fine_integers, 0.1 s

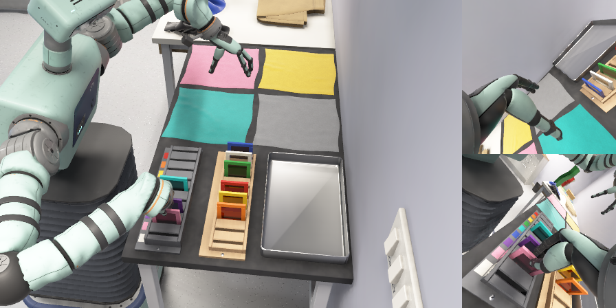R 384 -223 77, 1 4 -100, 3 100 4, 1, tips 12 32 104, 18 45 105, 3 46 105. L 500 136 233, 0 0 -100, -100 0 0, 81, tips 13 10 103, 18 -89 104, 3 -90 105. Base. Camera 628 -935 973, -8 71 -70, 99 11 0
38424,-22310,7706,458,31265,598,94,1211,3171,10417,1758,4474,10529,309,4576,10483,49973,13622,23286,22222,-22196,-25,8060,1270,1032,10331,1784,-8905,10426,343,-8954,10524,0,0,0

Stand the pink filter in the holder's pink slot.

38465,-22379,7656,459,31271,591,57,1371,4234,10011,1720,3839,10286,325,4244,10311,49974,13626,23268,22222,-22197,-31,8060,1270,1033,10331,1784,-8905,10426,343,-8954,10524,18,0,2
